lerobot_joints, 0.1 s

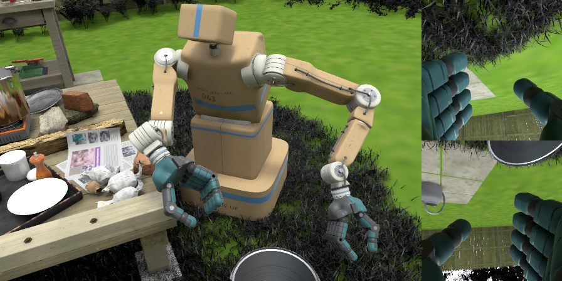R joints 86 -1 68 -140 81 59, 788 204 561, 26 75 -61, -92 38 7, 59, tips 0 -44 180, 43 41 183, 14 41 183, -14 41 183, -43 41 183. L joints -8 69 108 10 -48 -11, 498 638 270, 52 44 -73, -56 82 10, 63, tips 0 46 181, 43 -43 183, 14 -43 183, -14 -43 183, -43 -43 183. Torso joints 13. Camera 1421 563 1217, -77 -38 -51, -40 91 -7
{"right_j1.pos": 86.2, "right_j2.pos": -1.3, "right_j3.pos": 68.4, "right_j4.pos": -140.4, "right_j5.pos": 81.1, "right_j6.pos": 58.7, "right_grip.pos": 38, "right_thumb_x.pos": 0.0, "right_thumb_y.pos": -43.9, "right_thumb_z.pos": 180.2, "right_index_x.pos": 42.7, "right_index_y.pos": 41.0, "right_index_z.pos": 183.4, "right_middle_x.pos": 14.2, "right_middle_y.pos": 41.0, "right_middle_z.pos": 183.4, "right_ring_x.pos": -14.2, "right_ring_y.pos": 41.0, "right_ring_z.pos": 183.4, "right_little_x.pos": -42.7, "right_little_y.pos": 41.0, "right_little_z.pos": 183.4, "left_j1.pos": -7.6, "left_j2.pos": 68.9, "left_j3.pos": 108.1, "left_j4.pos": 9.8, "left_j5.pos": -48.3, "left_j6.pos": -11.4, "left_grip.pos": 40, "left_thumb_x.pos": 0.0, "left_thumb_y.pos": 45.8, "left_thumb_z.pos": 180.5, "left_index_x.pos": 42.7, "left_index_y.pos": -43.3, "left_index_z.pos": 183.3, "left_middle_x.pos": 14.2, "left_middle_y.pos": -43.3, "left_middle_z.pos": 183.3, "left_ring_x.pos": -14.2, "left_ring_y.pos": -43.3, "left_ring_z.pos": 183.3, "left_little_x.pos": -42.7, "left_little_y.pos": -43.3, "left_little_z.pos": 183.3, "t1.pos": 13.1}

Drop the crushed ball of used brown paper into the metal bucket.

{"right_j1.pos": 87.1, "right_j2.pos": 1.3, "right_j3.pos": 72.8, "right_j4.pos": -145.3, "right_j5.pos": 87.7, "right_j6.pos": 67.8, "right_grip.pos": 35, "right_thumb_x.pos": 0.0, "right_thumb_y.pos": -41.6, "right_thumb_z.pos": 180.3, "right_index_x.pos": 42.7, "right_index_y.pos": 40.0, "right_index_z.pos": 183.7, "right_middle_x.pos": 14.2, "right_middle_y.pos": 40.0, "right_middle_z.pos": 183.7, "right_ring_x.pos": -14.2, "right_ring_y.pos": 40.0, "right_ring_z.pos": 183.7, "right_little_x.pos": -42.7, "right_little_y.pos": 40.0, "right_little_z.pos": 183.7, "left_j1.pos": -7.6, "left_j2.pos": 69.0, "left_j3.pos": 108.1, "left_j4.pos": 9.9, "left_j5.pos": -48.3, "left_j6.pos": -11.4, "left_grip.pos": 41, "left_thumb_x.pos": 0.0, "left_thumb_y.pos": 46.3, "left_thumb_z.pos": 180.6, "left_index_x.pos": 42.7, "left_index_y.pos": -43.4, "left_index_z.pos": 183.2, "left_middle_x.pos": 14.2, "left_middle_y.pos": -43.4, "left_middle_z.pos": 183.2, "left_ring_x.pos": -14.2, "left_ring_y.pos": -43.4, "left_ring_z.pos": 183.2, "left_little_x.pos": -42.7, "left_little_y.pos": -43.4, "left_little_z.pos": 183.2, "t1.pos": 13.1}
